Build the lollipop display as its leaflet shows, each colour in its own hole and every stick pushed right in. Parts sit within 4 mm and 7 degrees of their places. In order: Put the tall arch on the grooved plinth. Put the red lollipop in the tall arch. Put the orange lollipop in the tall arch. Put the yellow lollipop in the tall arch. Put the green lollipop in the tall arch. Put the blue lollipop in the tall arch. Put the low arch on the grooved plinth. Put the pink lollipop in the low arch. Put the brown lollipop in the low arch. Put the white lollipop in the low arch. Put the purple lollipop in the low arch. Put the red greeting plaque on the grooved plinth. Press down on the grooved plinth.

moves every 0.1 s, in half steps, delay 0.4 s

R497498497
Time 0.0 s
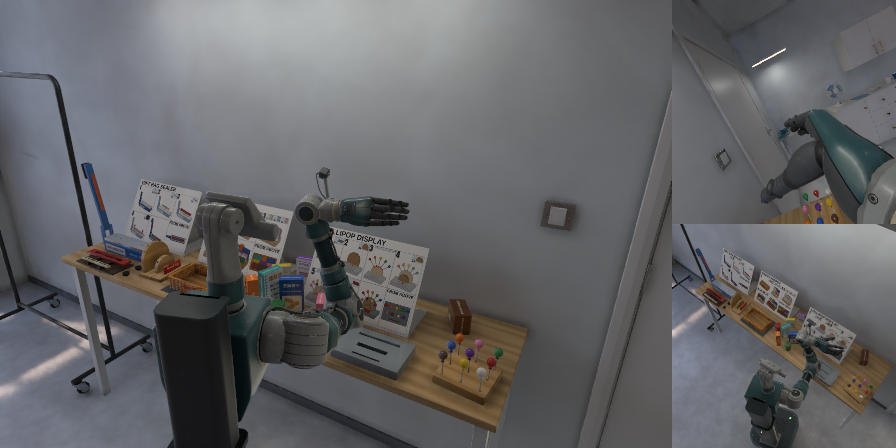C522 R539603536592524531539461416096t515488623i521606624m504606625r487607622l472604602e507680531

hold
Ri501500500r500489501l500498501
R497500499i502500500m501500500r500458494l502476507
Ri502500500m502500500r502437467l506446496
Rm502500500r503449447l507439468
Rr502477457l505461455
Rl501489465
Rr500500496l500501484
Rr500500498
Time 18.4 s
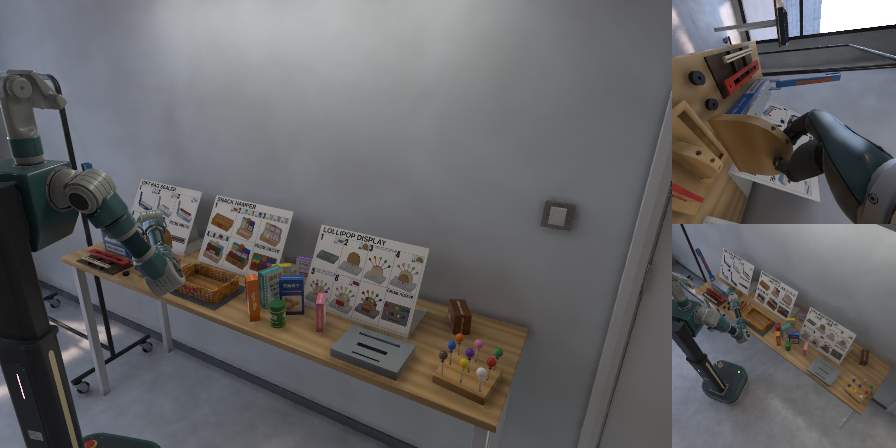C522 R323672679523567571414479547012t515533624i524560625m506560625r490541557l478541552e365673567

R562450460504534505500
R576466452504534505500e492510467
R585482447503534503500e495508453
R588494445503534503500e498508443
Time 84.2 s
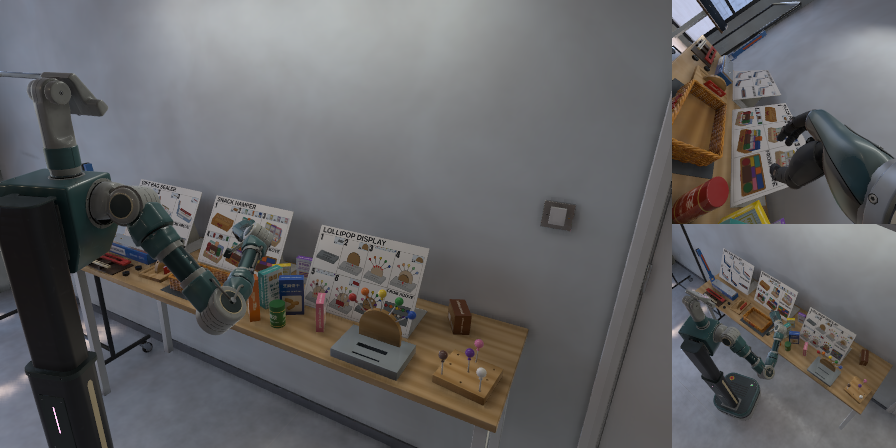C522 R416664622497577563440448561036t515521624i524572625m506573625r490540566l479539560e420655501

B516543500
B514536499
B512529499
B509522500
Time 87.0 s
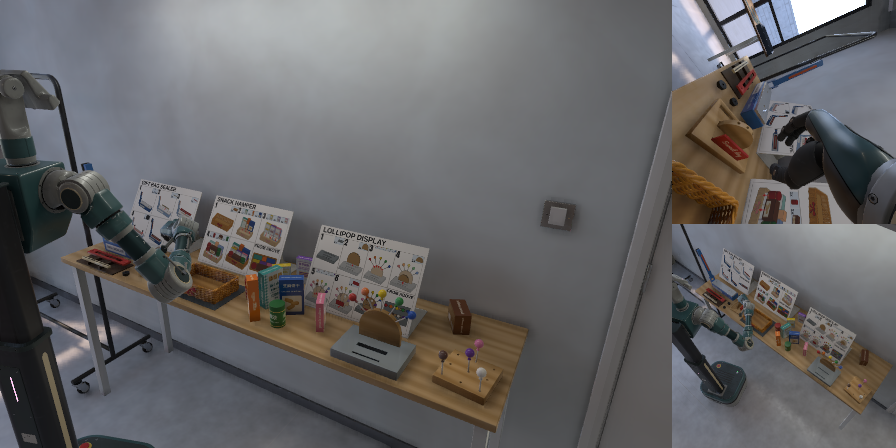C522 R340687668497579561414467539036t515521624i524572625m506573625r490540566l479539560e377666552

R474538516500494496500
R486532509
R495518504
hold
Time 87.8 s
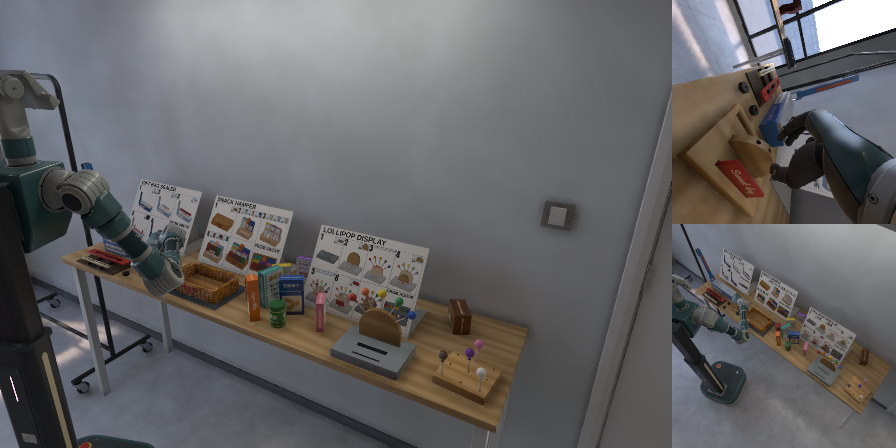C522 R325701677497580560407475528036t515521624i524572625m506573625r490540566l479539560e368670565

R499518503t500507500i500492500m500493500
R500534506t500511500i500488500m501489500
R500538506t500510500i500490500m501489500
R501532504t500508500m500496500
R501518502t500502500i500499500m500496500
R499506498499500498500t500504498i499496498m499498499r500500499l500500499
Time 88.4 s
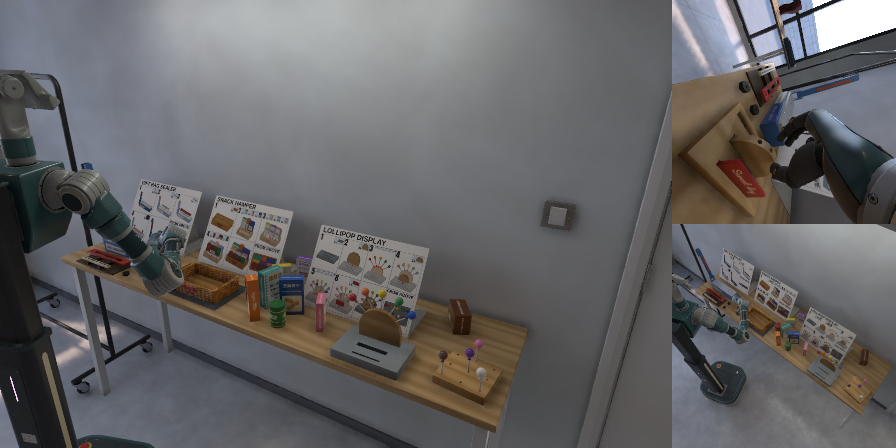C522 R325704678497580560407476528028t515525624i524567625m506568625r490540566l479539560e367670566

Rt501512496i498491497m499493497r500500497l501500497
Rt502520493i498488496m499491496
Rr500500497l501501497
R497498499t503520493i499488496m500491497r500500497l501500497
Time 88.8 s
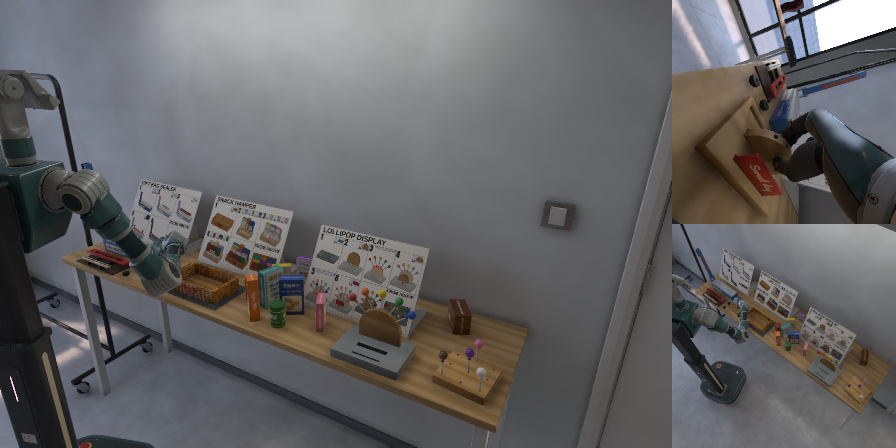C522 R325710679497580560407475528014t515532624i524561626m507561625r490540566l479539560e366670566

Ri498488496l500500498
Rt502520493r500500497l500500498
R497496499t502519493i498489496m500492496l500500498
R499478496t502518494i498490497m500493497r500501497l500501498
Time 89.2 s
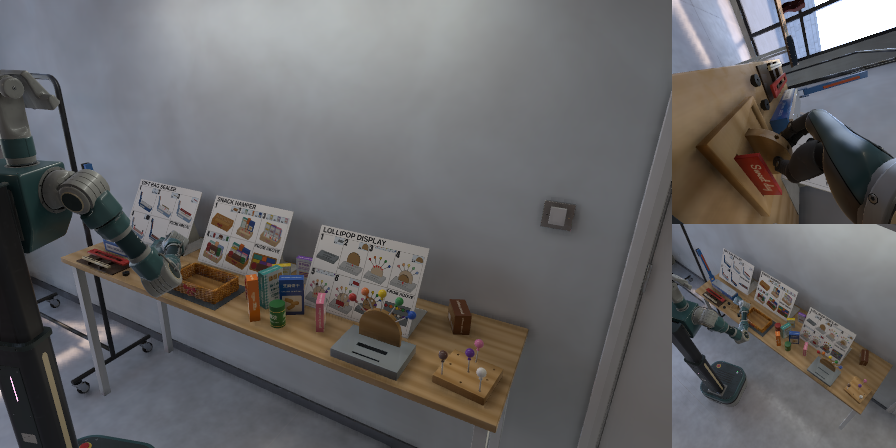C522 R325710679497580560407476528011t515533624i524559625m506559624r490540562l479540556e366670567

R499456492500502500500t502517494m500494497l500501498
R506446466503514503500t501516495i498491497r500501498
R514446439504528505500t501515495i499492497m499495498r500501498l500501499e499512419
R519446425504534505500t501514496l500501499e485518403
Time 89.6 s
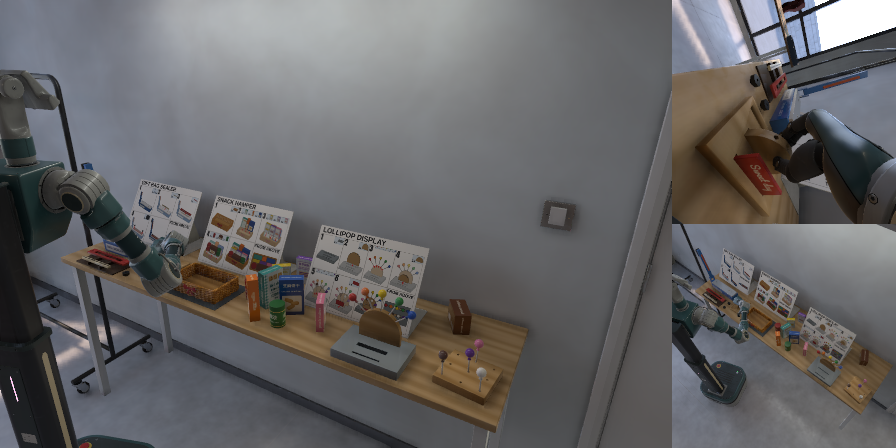C522 R325708679497580560407476528011t515532624i524559625m507559625r490540559l479540553e366670566

R521446424504534505500t501513496i499493497m499496498r499501499e472518404
R527446430504534505500r499501499e462514410
R534446438504534505500i499494498
R545444443504536505500t502515495i499493498m500495498
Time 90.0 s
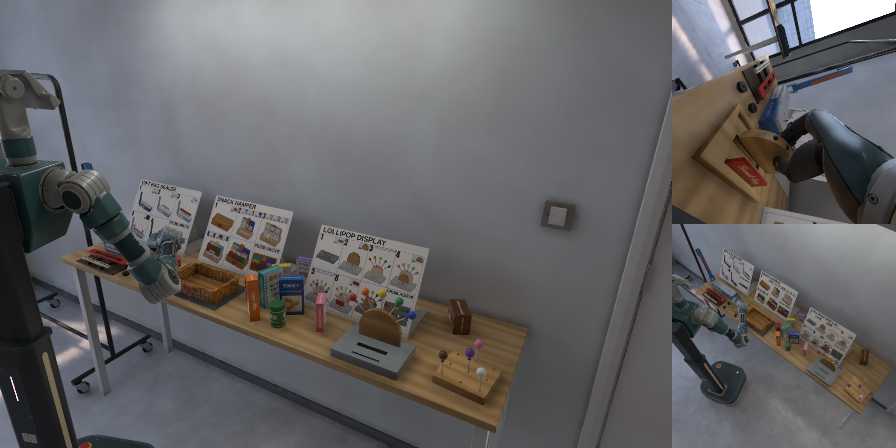C522 R329697668506579561414473543011t515532624i523558625m506559625r490542557l478541551e366672552

R554442450504536505500t502516495i499492498m500494498
R559442459503534503500i499491497r500501500
R565444469503534503500t502517494i498490497m500493497e457508476
R569446478504536505500t502516495i498491497e457510493
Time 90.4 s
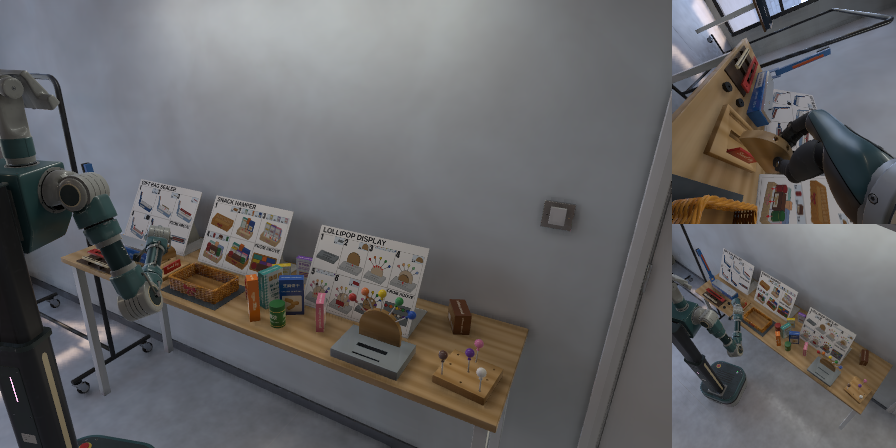C522 R339683652520577560431468564011t515532624i524559625m506559625r490542556l478542551e358674534

R572448486504536505500e467510508
R575450489503536503500t502515496m499494498
R576456486503534503500t503514496i499492497
R573464477501524504500i499493498m499495498
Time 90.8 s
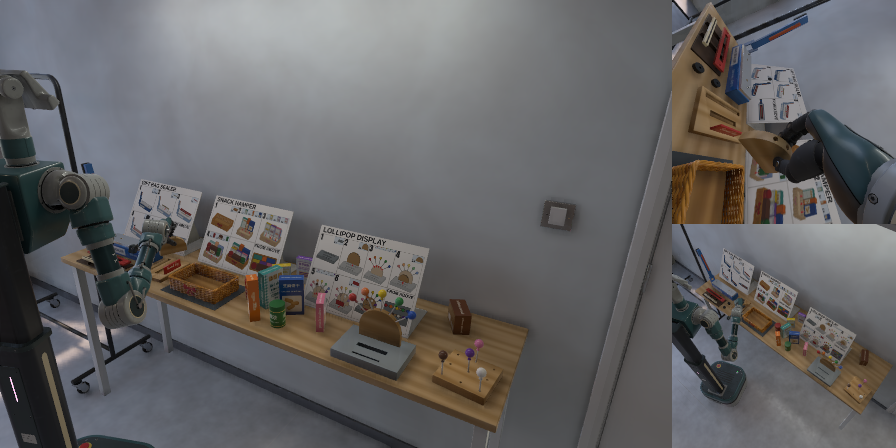C522 R352672646531577557448464577011t515532624i524558626m507559625r490543556l478542551e350675528

R567470468501512502500t502513496
R552480468t502512496i498494498m500496498
R535490474t502511497e521488477
R514494486i499494498m500497499e508494486
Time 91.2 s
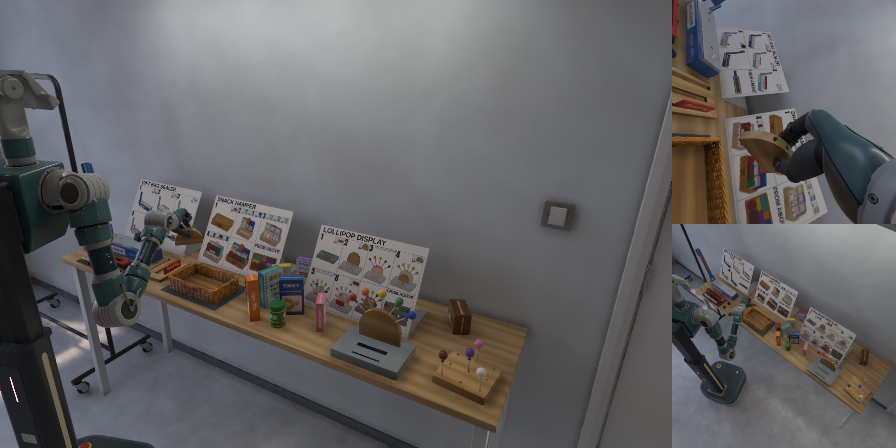C522 R371662642541577550469461586011t515532624i524558626m506559625r490543556l478542551e348677530

R500498496t502512497
hold
hold
hold
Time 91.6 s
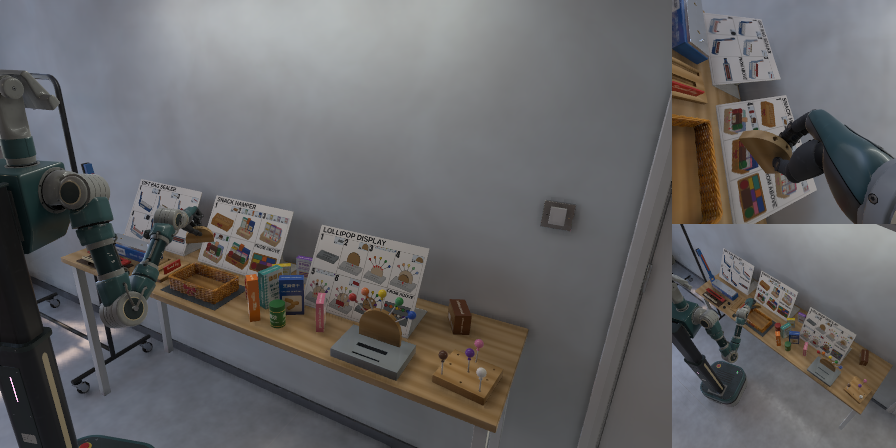C522 R377660638541577549469461587012t515531624i523558626m506559625r490543556l478542551e353674526

Rt501510497
Ri499495498m500497499 B499499500
Rt501509497 B498495500
B496490500
Rt502511497 B494484500
Rt502513496i499494498m500496498 B492478500
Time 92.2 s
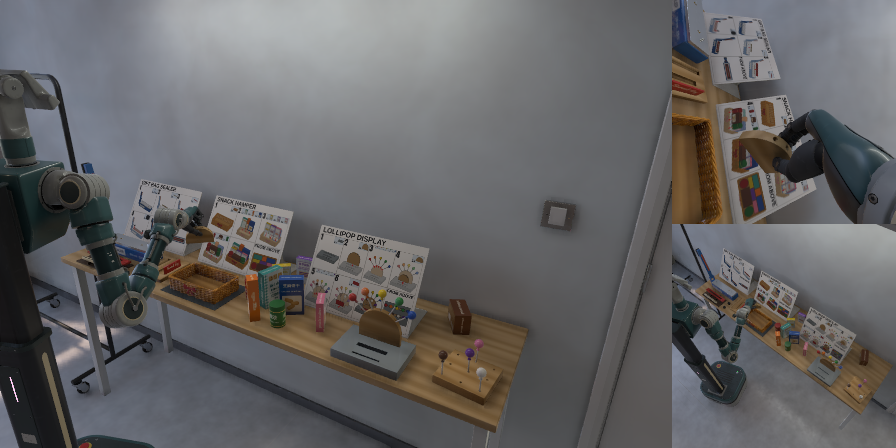C522 R377660638541577549469461587012t515531624i524558626m506559625r490543556l478542551e353674525

Rt502515496i498493498m500495498 B490473500
B488469500
R497498499 B486466500
Rt502513496 B485462500
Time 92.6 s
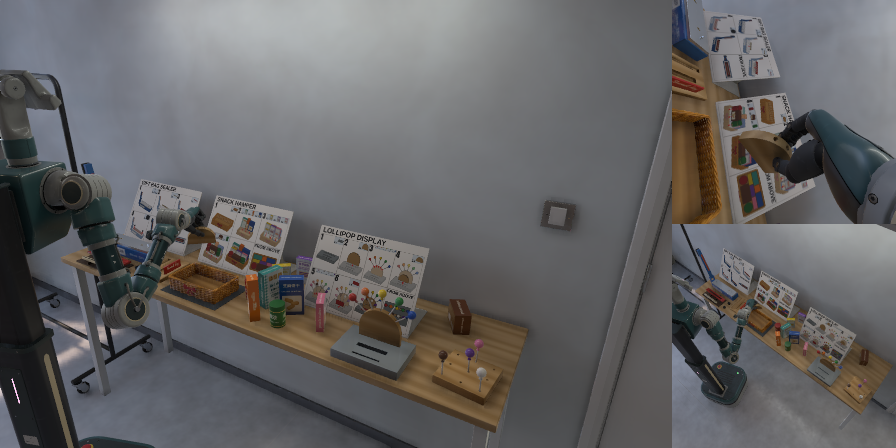C522 R383660634541577549469461587012t515531624i524558625m506559625r490543556l478542551e359674522

B484458500
Rt502511497i499493498m500496499 B483454500
Rt502510497 B481451500
Ri499494498 B480449500
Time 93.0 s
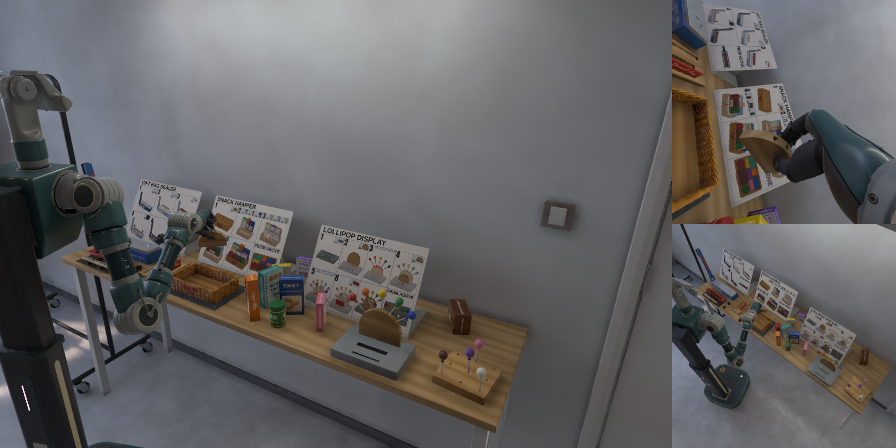C522 R395660627541577549469461587011t515532624i523559626m507559625r490543556l478542551e372674513

Rt501509497m499497498 B480447500
Rt501508498i499495498 B480446500
Rm499498499 B479445500
Rt502511497i499494498m500497499 B478445500
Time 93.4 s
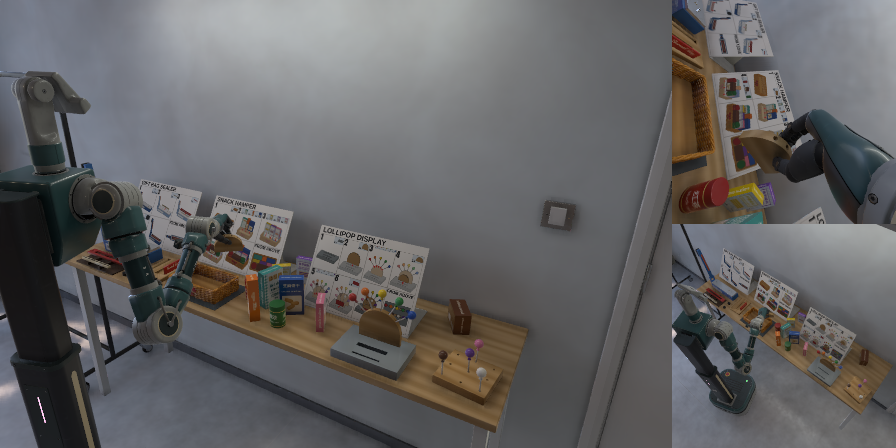C522 R413660615541577549469461587012t515532624i523558626m507559626r490543556l478542551e391674501

Rt502514496m500496499 B479446500
Ri499493498m500496498 B479447500
Rm500495498 B480448500
Rt502512496 B480449500
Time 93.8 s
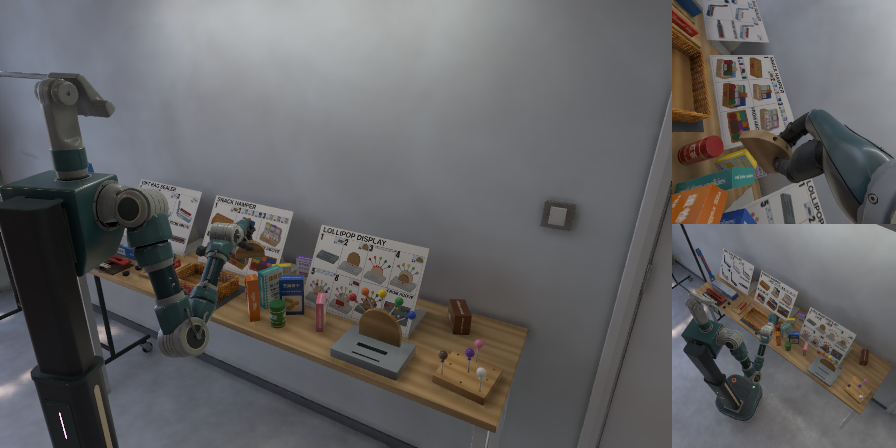C522 R434660602541577549469461587012t515531624i523558626m506559625r490543556l478542551e413674488

B481451500
Rt501511497m500496499 B483454500
B484458500
Rt501512497 B485462500
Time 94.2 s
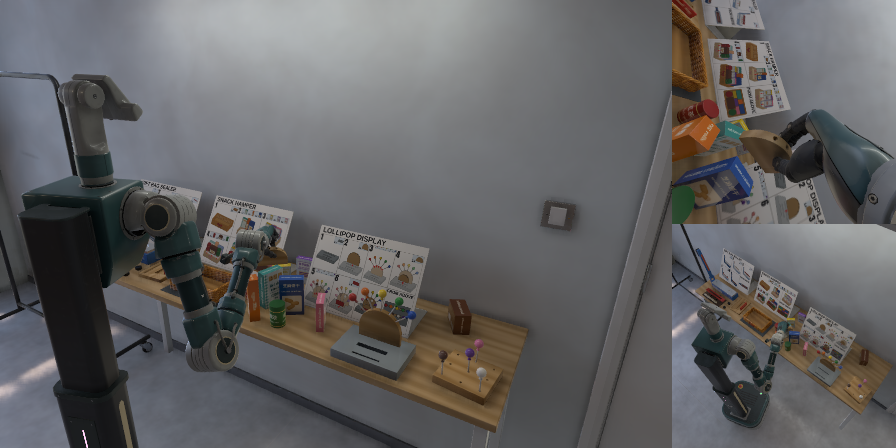C522 R455660588541577549469461587012t515532624i524558626m506559625r490543556l478542551e434674475

Rt502511497i499494498 B487466500
B489471500
Rt502510497i499495498m499497498 B490475500
Rt501509498 B492480500
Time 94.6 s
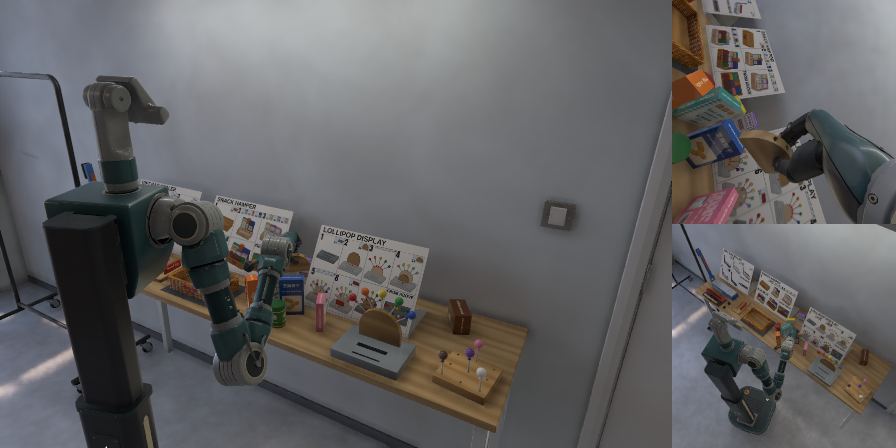C522 R473660577541577549469461587012t515531624i523558626m507559625r490543556l478542551e450674464

B494485500
Rt501511497 B497490500
Rt502513496i499494498m500496499
hold
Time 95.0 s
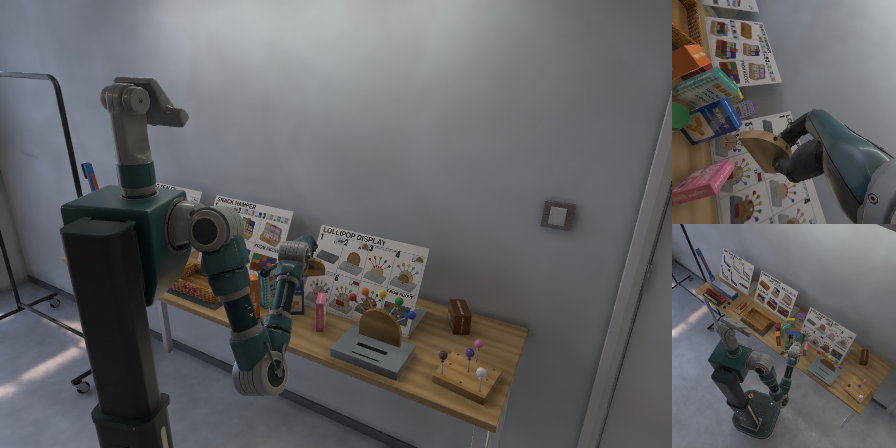C522 R484660570541577549469461587012t515531624i524558626m506559625r490543556l478542551e461674458

hold
Rt502511497
hold
hold
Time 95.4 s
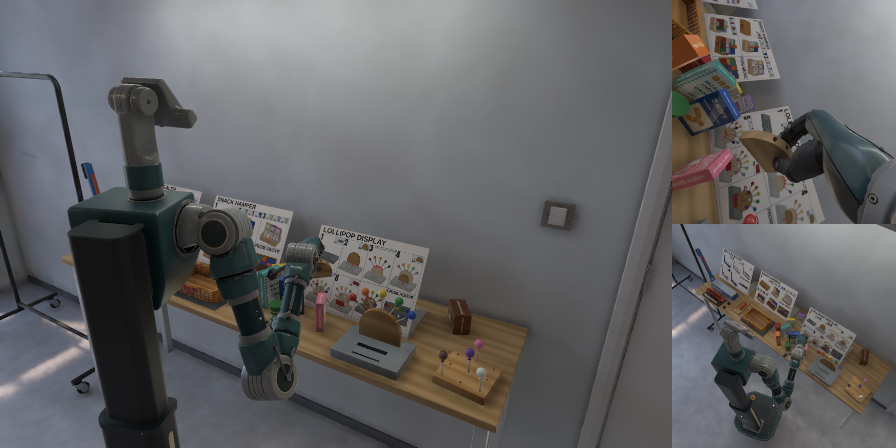C522 R487660568541577549469461587012t515532624i523558625m506559625r490543556l478542551e463674456

hold
hold
R503510480501508502500
R510522458503516501500t501510497m500497498
